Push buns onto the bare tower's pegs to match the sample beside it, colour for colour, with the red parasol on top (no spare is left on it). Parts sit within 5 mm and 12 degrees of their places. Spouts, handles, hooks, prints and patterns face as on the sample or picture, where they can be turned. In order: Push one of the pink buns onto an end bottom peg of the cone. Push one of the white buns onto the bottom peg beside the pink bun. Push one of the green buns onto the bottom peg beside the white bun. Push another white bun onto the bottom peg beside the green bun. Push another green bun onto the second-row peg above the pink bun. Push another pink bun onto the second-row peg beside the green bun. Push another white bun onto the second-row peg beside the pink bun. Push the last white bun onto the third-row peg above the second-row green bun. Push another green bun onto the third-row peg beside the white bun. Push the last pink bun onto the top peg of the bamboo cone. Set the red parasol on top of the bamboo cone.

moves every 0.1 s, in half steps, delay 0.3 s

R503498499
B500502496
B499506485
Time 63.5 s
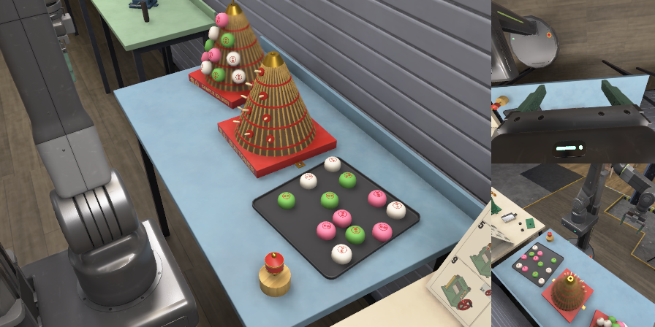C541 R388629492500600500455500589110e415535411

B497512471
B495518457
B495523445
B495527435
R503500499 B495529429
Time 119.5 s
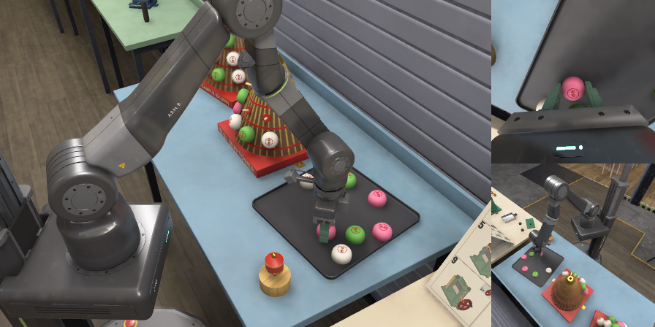C541 R535715435500600499529501596045e495573438

R497466501503504499490
R489448517510522494490
R480440535518542487500
R465440559525558482500
R457448579532566481500
R450456593536568483500
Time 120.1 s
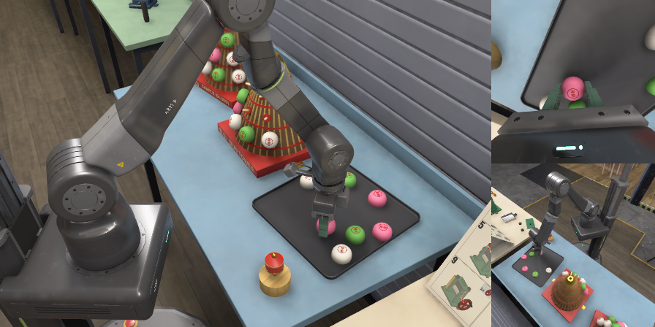C541 R534707438504600504539495592044e488564436

R447462599537568485500
R443466601539564489500
R441468602541562490500
R441472598542556492500
R442474596543552495500
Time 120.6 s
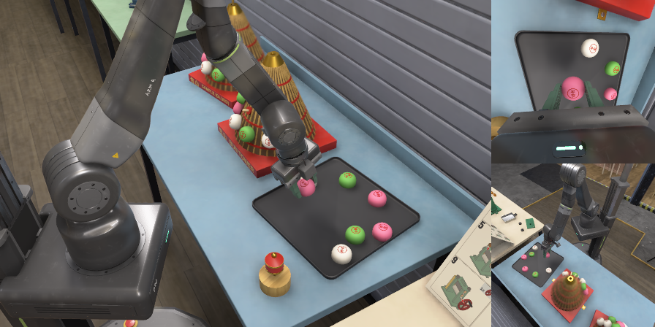C541 R522695461528593524580463548044e469553444

R441474598547550497500
R435474599552550500500
R432474598556550500500
R434476594559550499500
R436478586559550499500
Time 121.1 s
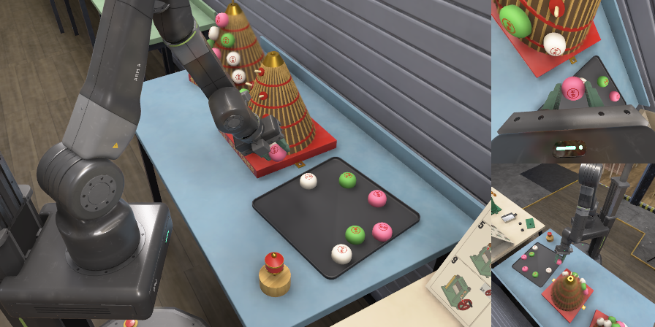C541 R507688487550578539587452486044e453552459

R437478578561550500500
R445478568562548498500
R452482558558544496500
R469490543546534499500
R487496525530524499500
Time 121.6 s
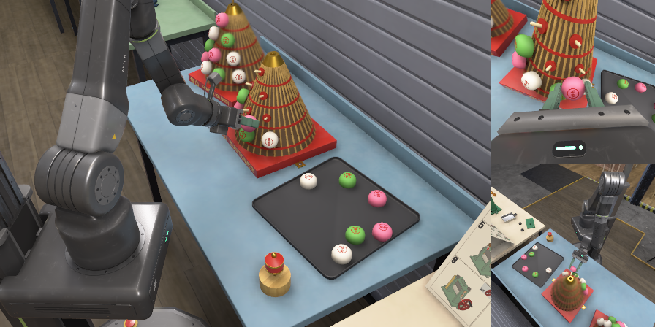C541 R489682510571553546565476428044e434559477

R501498512514512498500
R503500504505504498500
hold
hold
R508500502
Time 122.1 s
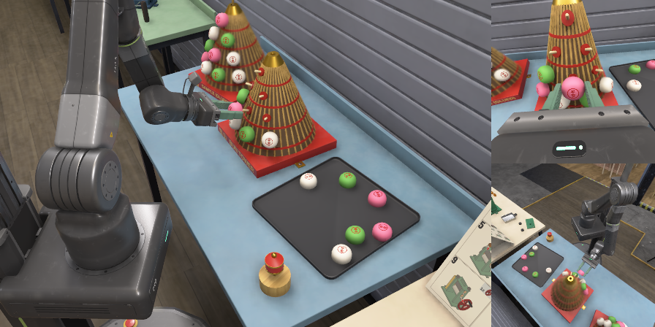C541 R484681519583538542545500411044e427565485

R517502506
R520506508
R520508508
R521508507
R522510509
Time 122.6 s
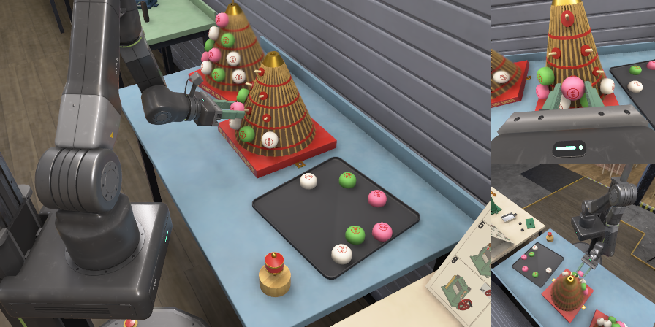C541 R486681520583538542545500411044e429566485

R522510509
R520510508
hold
hold
hold
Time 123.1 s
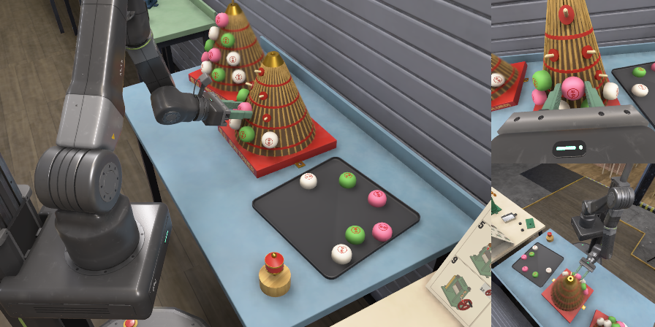C541 R491683522583537542545500411045e433568487

R504500500
R501500498500500500511
R501498498
hold
hold
R497498496
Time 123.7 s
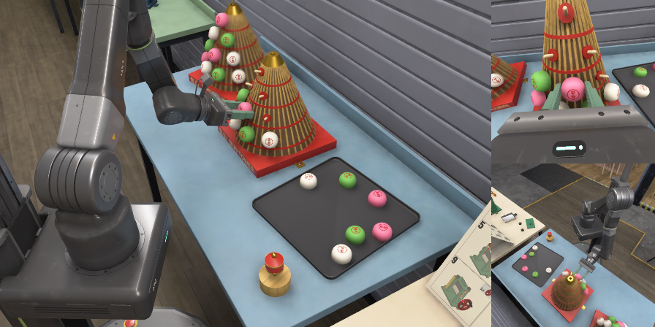C541 R491683523583537542545500411045e433568487

R485494490
R473488482499500502500
R470486458490496506500
R478490433481490511500
R504506405469482516500
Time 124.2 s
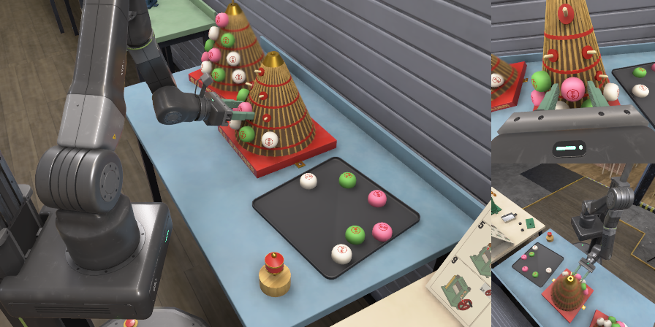C541 R489683522583538542545500411055e431566486

R532522390459474519500
R553532388456468520500
R564536393458468521500
R569536396458470521500
R574534396460470520500
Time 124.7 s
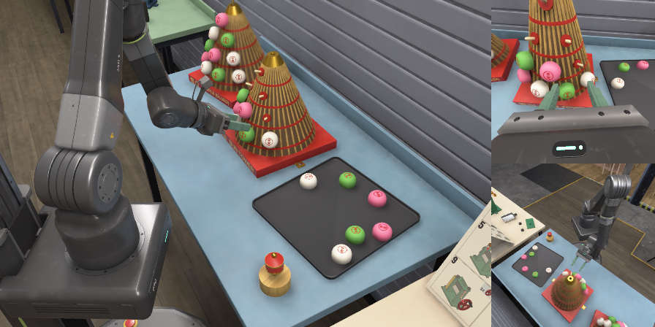C541 R490684500570558541560484421055e441556471

R575532394461470518500
R575530393462468517500
R573526393462466517500
R573526389462466517500
R573524385463464519500
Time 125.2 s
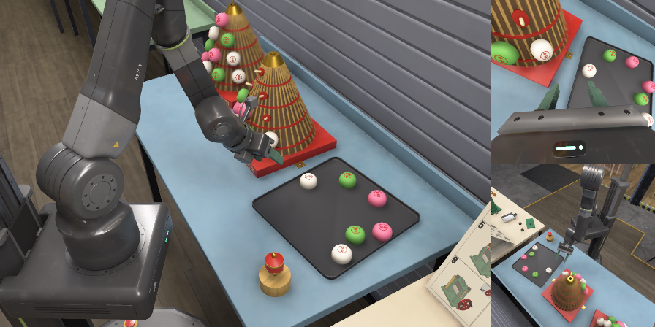C541 R509694472545583532583473451055e464554452

R570524381465462520500
R568518380467462521500
R565516383470462523500
R558516392476466524500
R548516406484470523500
